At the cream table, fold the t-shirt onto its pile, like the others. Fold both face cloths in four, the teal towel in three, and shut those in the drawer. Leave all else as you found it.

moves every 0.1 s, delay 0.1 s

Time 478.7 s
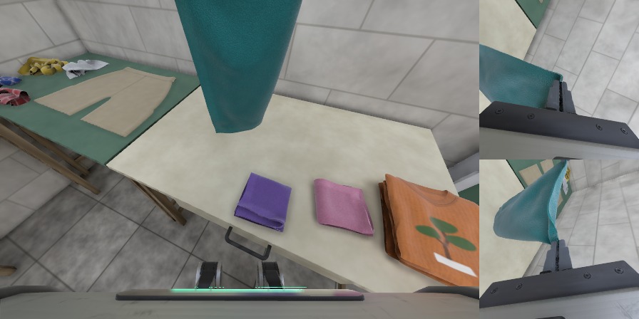C552 R531486352435547560473412540003e609504280 L472489350502538593494408538003e405494285 E500552

R497502498489507511500 L496494501500500505500
R497501498490505509500 L497496501501501505500
R498501499493504507500 L498498501501501504500
hold
R500500499499501501500 L500499500
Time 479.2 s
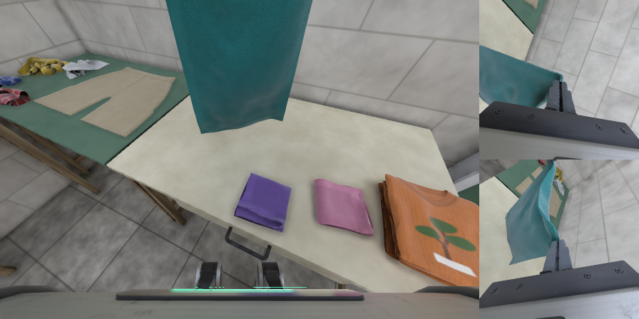C552 R530487351434547559490417554003e610504280 L471488351500537593500407537003e405493285 E500552

hold
hold
hold
hold
hold
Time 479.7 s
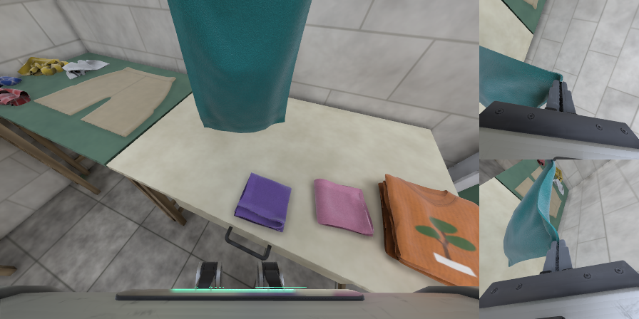C552 R530487351434547559490417555003e610504280 L471487351500537593500407537003e405493285 E500552

hold
hold
hold
hold
hold
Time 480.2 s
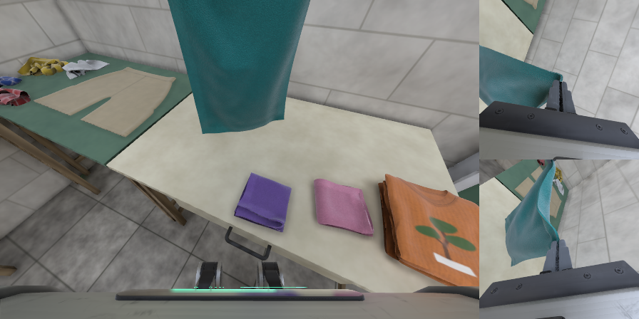C552 R530487351434547559490417554003e610504280 L471487351500537593500407537003e405493285 E500552

hold
hold
hold
hold
hold
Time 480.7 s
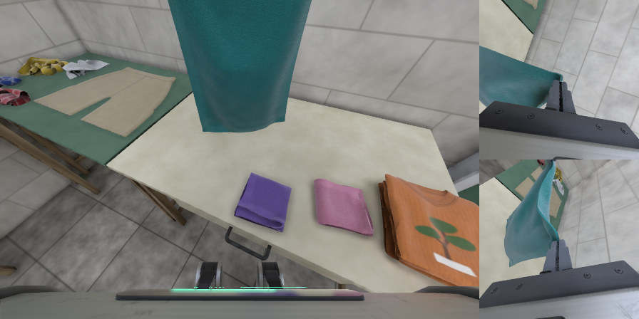C552 R530487351434547559490417554003e610504280 L471487351500537593500407537003e405493285 E500552

hold
hold
hold
hold
hold
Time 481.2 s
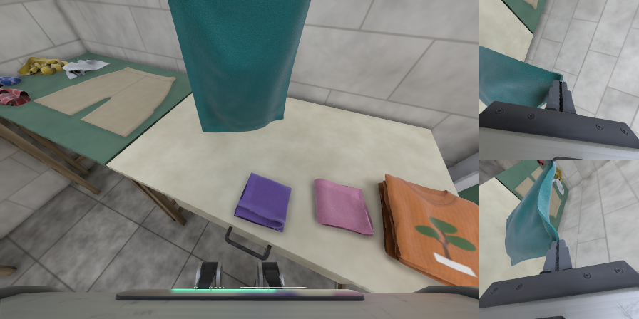C552 R530487351434547559490417554003e610504280 L471487351500537593500407537003e405493285 E500552

hold
hold
hold
hold
hold
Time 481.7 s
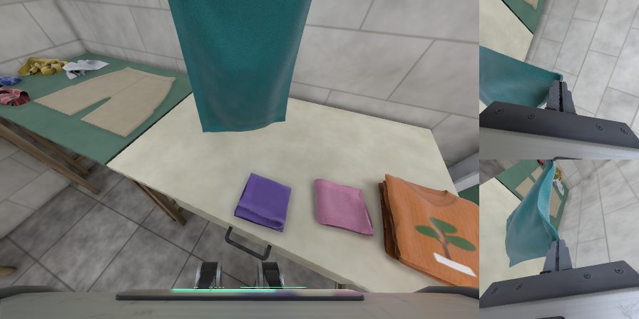C552 R530487351434547559490417554003e610504280 L471487351500537593500407537003e405493285 E500552

hold
hold
hold
hold
hold
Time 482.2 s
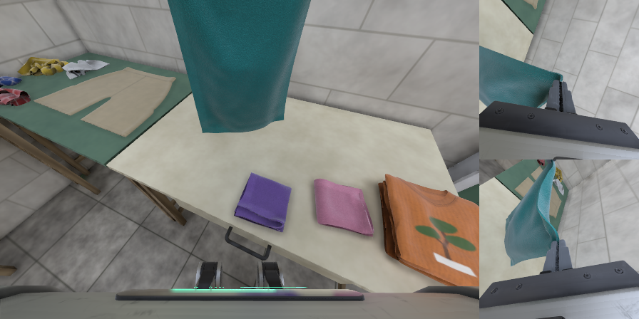C552 R530487351434547559490417554003e610504280 L471487351500537593500407537003e405493285 E500552

hold
hold
hold
B498500506
B495500516
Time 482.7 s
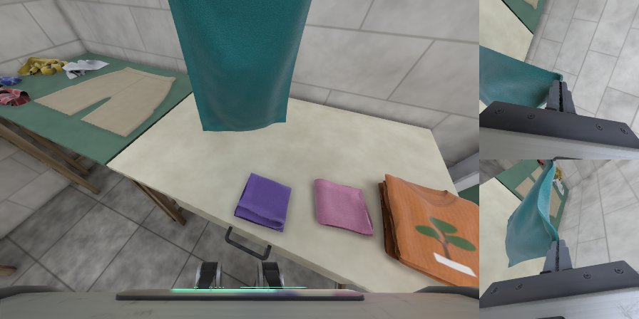C552 R530487351434547559490417555003e609504280 L471488351500537593500407537003e405493284 E500552

B492500527
L498499499 B490500536
R499500500 B487499545
B484499554
R499500500 B482499562
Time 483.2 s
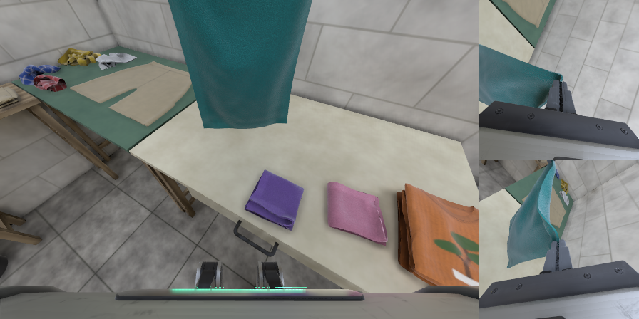C552 R530487351434547559490417555003e609504280 L470487351500537593500407537003e405493284 E500552

L499500499500499500500 B481499568
R499500500 B479499573
B478498577
L499499499 B477498579
B477498580
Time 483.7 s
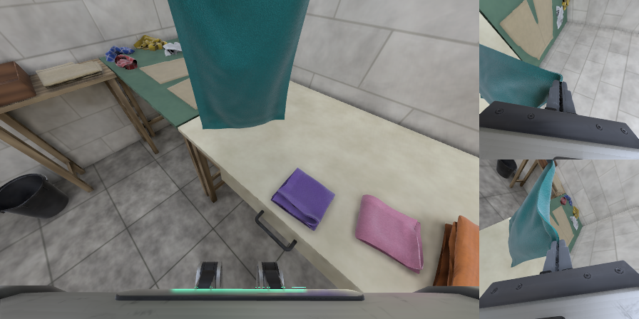C552 R529487351434547559490417555003e609504280 L470487350499537593500407537003e405493284 E500552

R500500500 B477498580
B478498578
B479499574
B481499569
B482499564
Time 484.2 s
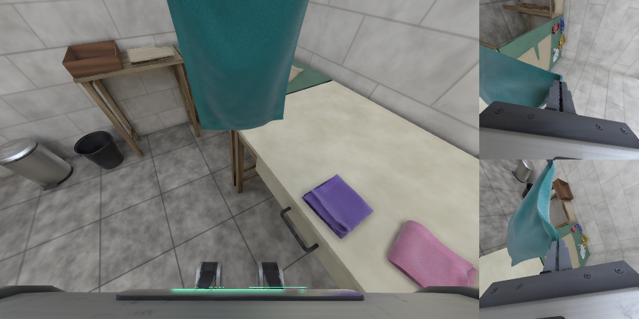C552 R529487351434547559490417555003e609504280 L470487350499537593500407537003e405493284 E500552

L501500500 B484499557
B486499548
R501500500 B489500539
R502500500 L501500501e500497498 B492500530
L501500501 B494500519
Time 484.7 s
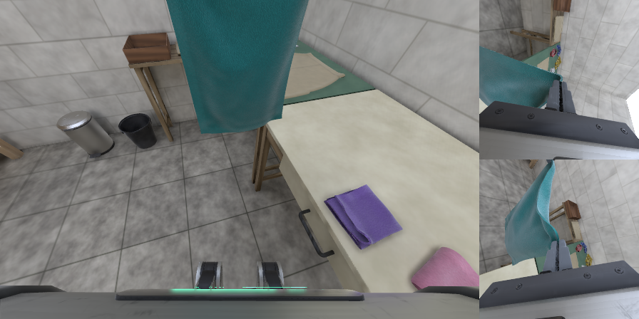C552 R530487351434547559490417555003e610504280 L470487350499537593500407537003e405492284 E500552

B497500509
R502500500 L502500500 B503500502
B511500499
B521500499
B530500500
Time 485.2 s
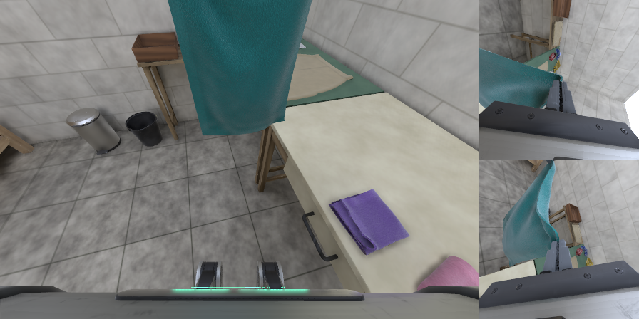C552 R530487351434547559490417554003e610504280 L470487350499537593500407537003e405492284 E500552

B538500500
R500501501 B546500500
B553500500
B558500500
B562500500
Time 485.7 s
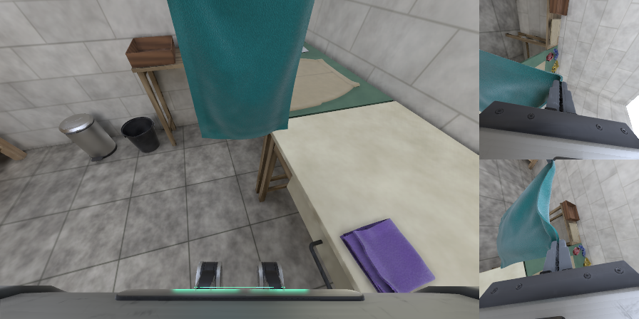C552 R530487351434547559490417555003e610504280 L470487351499537593500407537003e405492284 E500552

B566500500
B569500500
B570500500
B569500500
B568500500
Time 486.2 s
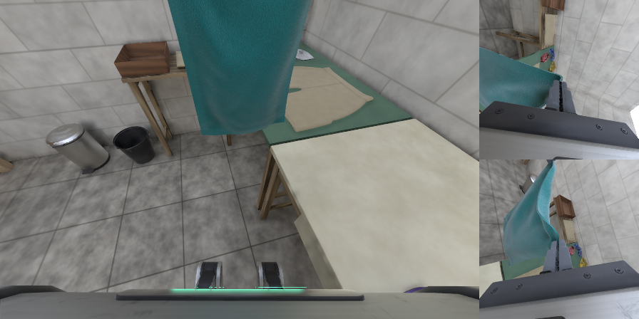C552 R530487351434547559490417555003e610504280 L470487351499537593500407537003e405492284 E500552

B565500500
B561500500
B556500500
B550500500
B543500500
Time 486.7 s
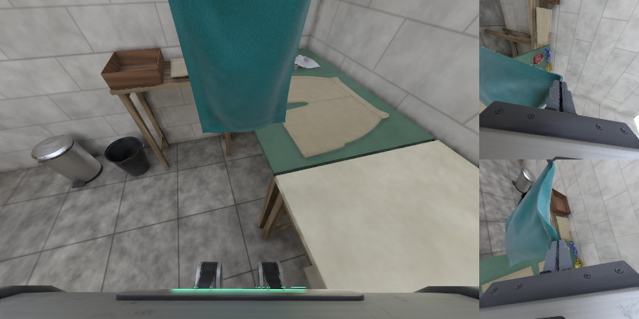C552 R530487351434547559490417555003e610504279 L470487351499537593500407537003e405492284 E500552

B535500500
B527500500
B518500500
B508500500
B502500498
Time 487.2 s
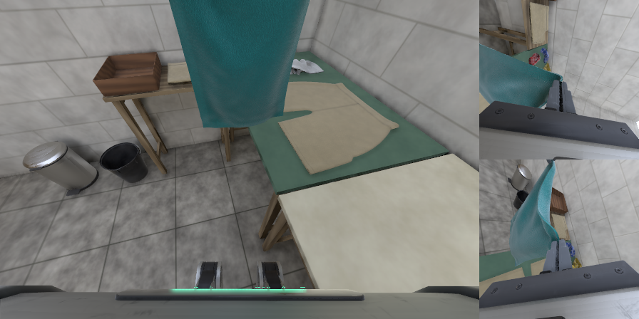C552 R530488351434547559490417555003e610504279 L470488351499537593500407537003e405492284 E500552

B499500494
B500500490
B500500487
B501500488
B500500491
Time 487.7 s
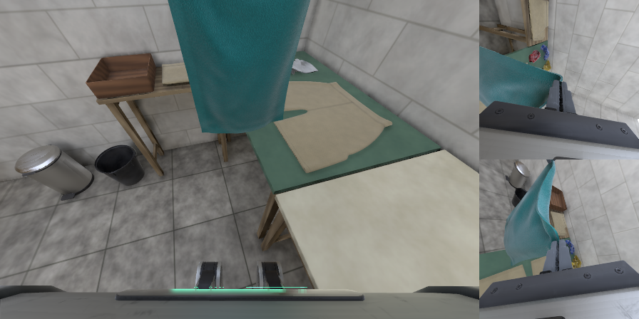C552 R530487351434547559490417555003e610504280 L470487351499537593500407537003e405492284 E500552

B500500495
hold
hold
B500500499
hold
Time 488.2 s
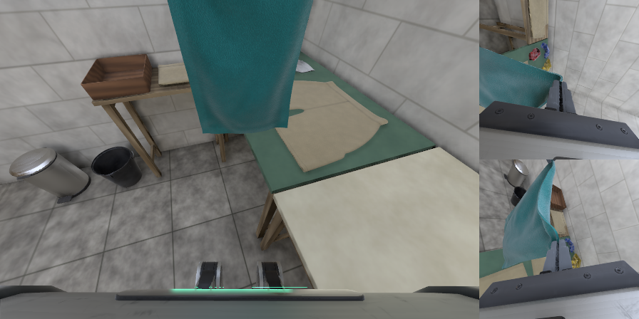C552 R530487351434547559490417555003e610504280 L471487351499537593500407537003e405492284 E500552

B500500497
B500500497
B500500496
B500500496
B500500495
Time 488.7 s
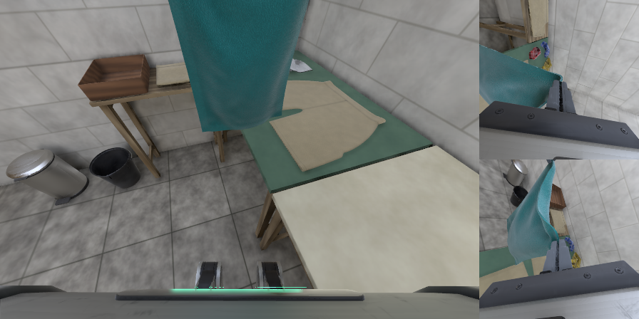C552 R530487351434547559490417555003e610504280 L470487351499537593500407537003e405492284 E500552

B500500494
B500500494
B500500494
B500500494
B500500493
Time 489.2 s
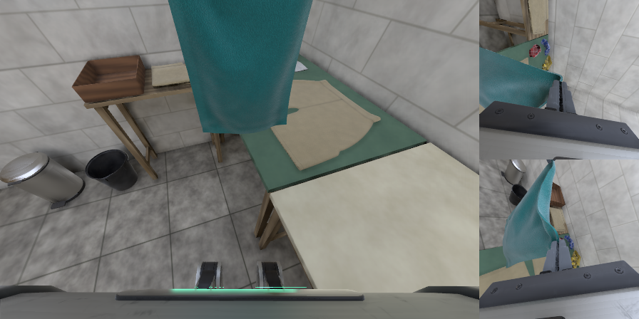C552 R530487351434547559490417555003e610504280 L470487351499537593500407537003e405492284 E500552

B500500492
B500500492
B500500492
B499500505
B498500514
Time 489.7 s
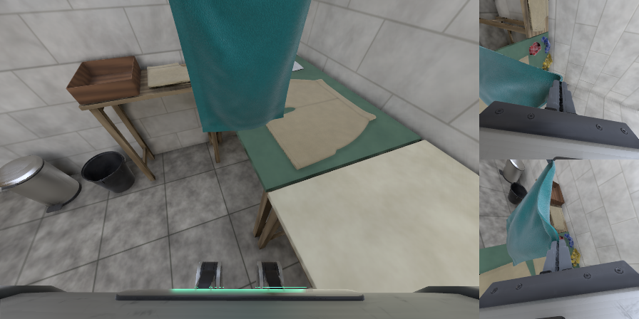C552 R530487351434547559490417555003e610504280 L470487351499537593500407537003e405492284 E500552

B497500517
hold
hold
hold
hold
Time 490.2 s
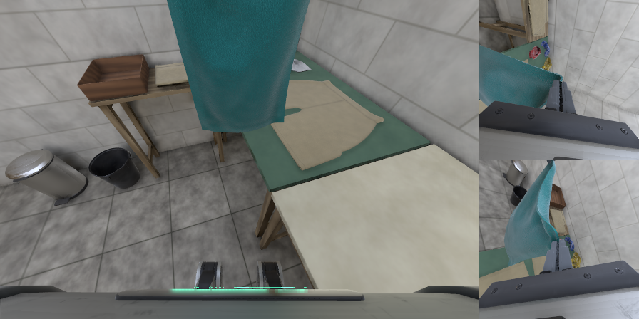C552 R530487351434547559490417555003e609504280 L471487351499537593500407537003e405492284 E500552

hold
hold
hold
hold
hold
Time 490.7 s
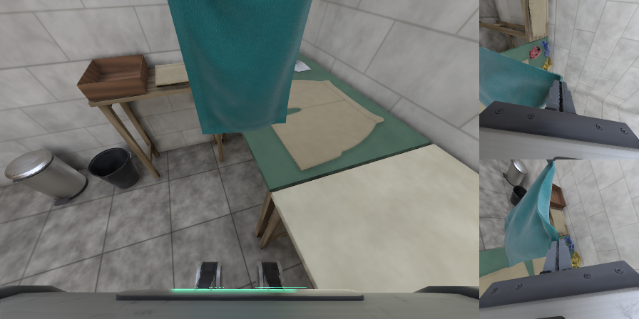C552 R530487351434547559490417555003e610504280 L470487351499537593500407537003e405492284 E500552

hold
hold
hold
hold
hold
